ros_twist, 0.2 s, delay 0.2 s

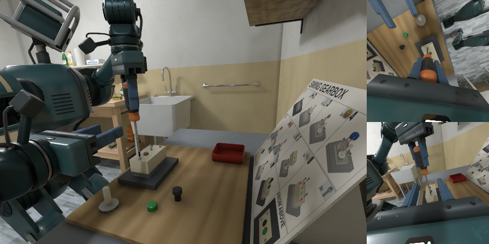R 411 -262 1050, 18 98 0, 98 -18 -1, 46. L 417 -149 1086, -2 -1 -100, -69 72 1, 29. Base. Camera 641 -580 1159, -20 94 -26, 98 20 -6

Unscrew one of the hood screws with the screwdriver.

right_twist: {linear: {x: 0.000, y: 0.000, z: 0.000}, angular: {x: 0.00, y: 0.00, z: 0.00}}
right_gripper: {position: 0.046}
left_twist: {linear: {x: -0.002, y: 0.003, z: 0.001}, angular: {x: 0.00, y: 0.00, z: -2.07}}
left_gripper: {position: 0.001}
cmd_vel: {linear: {x: 0.000, y: 0.000}, angular: {z: 0.00}}
